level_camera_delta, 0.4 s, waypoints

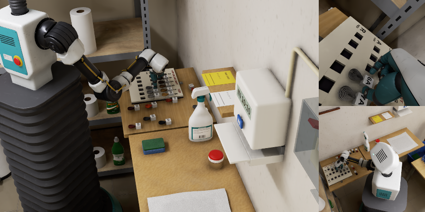R -85 1234 1923, -2 100 5, -15 -5 99, 17, tips 16 26 124, 15 71 125, 7 43 66, -10 41 61, -22 41 54. Base. Camera 2092, -3 58 81, 100 5 0

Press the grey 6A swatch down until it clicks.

R496488522500500499503t500498501i500498500m500501507r500500503l501498506 B500500500
